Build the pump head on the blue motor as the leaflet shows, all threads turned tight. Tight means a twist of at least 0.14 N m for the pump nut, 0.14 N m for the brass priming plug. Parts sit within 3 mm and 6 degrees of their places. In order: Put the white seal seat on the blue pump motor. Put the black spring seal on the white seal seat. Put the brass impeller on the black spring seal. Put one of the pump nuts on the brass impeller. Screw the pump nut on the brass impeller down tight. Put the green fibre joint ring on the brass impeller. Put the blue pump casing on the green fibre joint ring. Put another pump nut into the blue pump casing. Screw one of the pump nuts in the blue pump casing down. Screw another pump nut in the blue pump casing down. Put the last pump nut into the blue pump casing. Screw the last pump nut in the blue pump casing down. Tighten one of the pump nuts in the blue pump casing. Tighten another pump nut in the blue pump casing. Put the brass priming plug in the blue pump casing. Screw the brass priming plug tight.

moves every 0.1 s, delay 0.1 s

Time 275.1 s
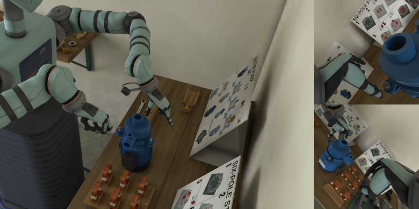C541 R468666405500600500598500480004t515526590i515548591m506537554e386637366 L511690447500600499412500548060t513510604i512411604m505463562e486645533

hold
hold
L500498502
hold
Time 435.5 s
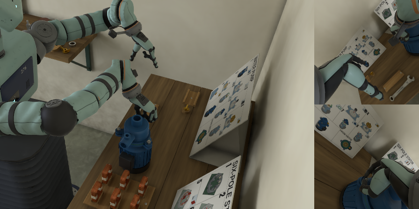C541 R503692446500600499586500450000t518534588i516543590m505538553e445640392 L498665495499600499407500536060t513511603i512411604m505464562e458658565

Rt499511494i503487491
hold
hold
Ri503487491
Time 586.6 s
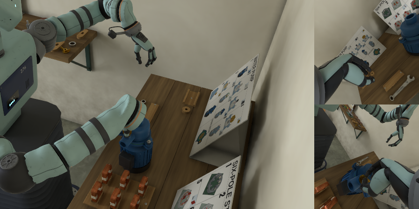C541 R488679419500600499523501597000t514530590i516545591m506537557e427646353 L497665495500600500407500536016t513475605i518447605m503446605e453649570

R499499497501548499500e481475488
R499499498501548499500i502492496m500500498
R498499497500548499500
R498499497500548500500
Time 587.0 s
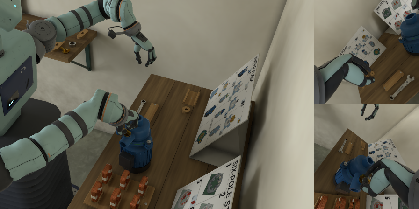C541 R489679419500600500582501558000t514531590i518545592m506537555e420634350 L497665495500600500407500536016t513475605i518447605m503446605e454649569

R497499498500548500500m500501499
R497499499500548499500
R498499499499548499500
R498499499499548500500
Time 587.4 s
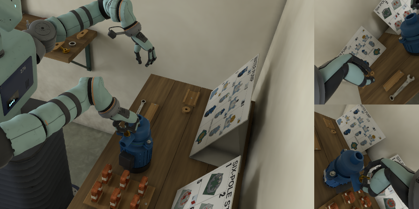C541 R488679418500600500599500488000t514531590i520545592m506537553e424622361 L498665495500600500407500536016t513475605i518447605m503446605e454649569

R498499499499548500500t503507497i497492495m500500499
R497499498499548499500
R497499498499547499500
R497499499499548500500
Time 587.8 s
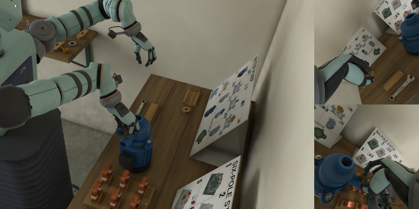C541 R488679418500600500566500425000t515530590i520544592m506537553e429611381 L498665495500600500407500536016t513475605i518447605m503446605e454649569

R497499499499548500500
R497498499499543500500
R498498499499525500500
hold
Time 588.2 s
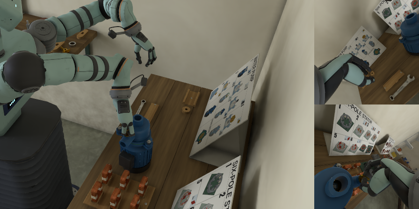C541 R487679418499600500506500400000t515530590i520544592m506537552e431608399 L498665495500600500407500536016t513475605i518447605m503446605e454649569

hold
Rt503507496i498492494
R498499499500500500500
hold
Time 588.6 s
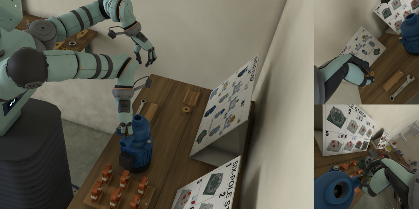C541 R488679418499600499503499400000t516530590i517544592m506537552e431608400 L498665495500600500407500536016t513475605i518447605m503446605e454649569

Ri501494496
hold
R498498499500500500500
hold
hold
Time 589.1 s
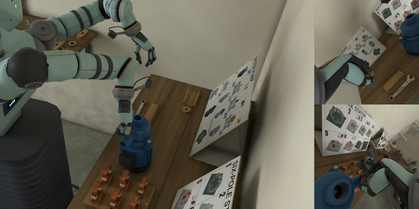C541 R487679418499600499503499400000t517530590i516544591m506537552e431608400 L498665495500600500407500536016t513475605i518447605m503446605e454649569

hold
Rt500507497i501495497
Rt500503499i500498499
Rt500499500i500501500
hold
Rt500498500i500502500
Rt500498500i500502500
Rt500495501i499504500
R499499500t499495500i499507500m500499504
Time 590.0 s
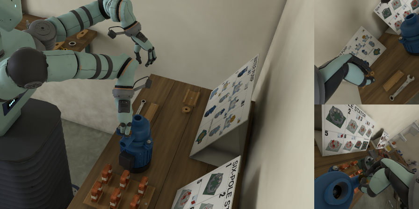C541 R487679418499600499503499400003t517526591i516547592m506537552e431608400 L497665495500600500407500536016t513475605i518447605m503446605e454649569

Rt498498500m500498506
Rt498501499m500498506
Rm500500505
R498494499t499501500m500501504
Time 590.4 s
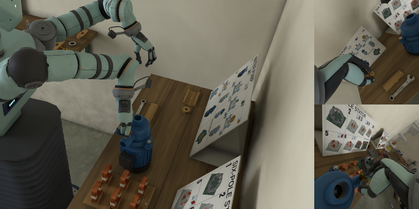C541 R487679418499600499503499400007t515525590i515553592m506535559e431608400 L498665495500600500407500536016t513475605i518447605m503446605e454649569

R498487499501499499500
R498488498501485499500m500501502
R499494498500466500500
R499498498500455500500
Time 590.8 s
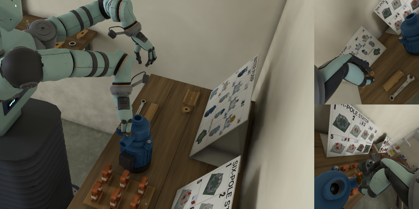C541 R487675418500600500529500404007t515525591i515553592m506537562e429606393 L498665495500600500407500536016t513475605i518447605m503446605e454649569

R499499498500453500500
R500499499501453500500
R500499500501453500500
R500499500501453500500
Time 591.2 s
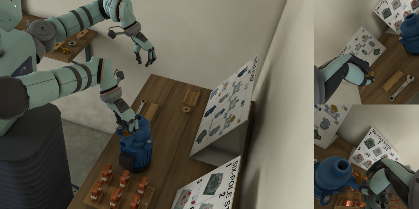C541 R488675418500600499585500448007t515525591i515553592m506537562e425614371 L498665495500600500407500536016t513475605i518447605m503446605e454649569

R500499500501453500500
R500499499501453500500
R499500499501452500500
R499500500501453500500
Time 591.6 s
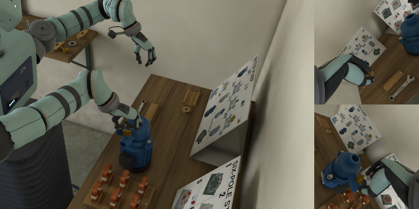C541 R488675418500600499598500518007t515525591i515553592m506537562e421627354 L497665495500600500407500536016t513475605i518447605m503446605e454649569

R500499501501453500500
R500499501501452501500
R499500501502452501500
R499500502502452501500
